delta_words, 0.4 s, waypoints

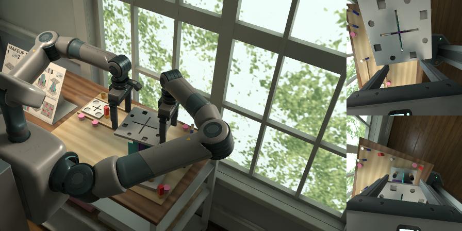R 32 1089 1199, 0 100 1, -37 0 -93, 111. L -165 1088 1276, 0 100 0, -36 0 -93, 110. Base. Camera 1372, 3 64 77, 100 -5 0

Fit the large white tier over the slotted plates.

R left 11 down 4 away 3 tipaway 1 tipleft 2 close 1 L right 10 down 4 near 5 tipnear 1 tipright 3 close 1 B500500500
